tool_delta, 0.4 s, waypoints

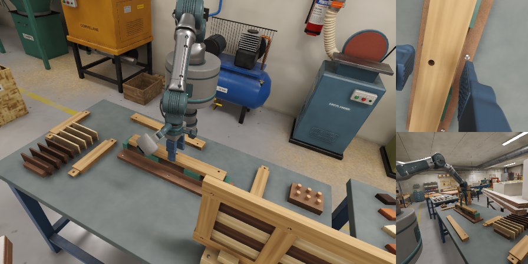R -34 656 644, 0 100 -4, -43 -3 -90, 59. Base. Camera 1535, 7 63 78, 99 -10 0

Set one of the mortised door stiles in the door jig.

R508512474475514498466 B500500500
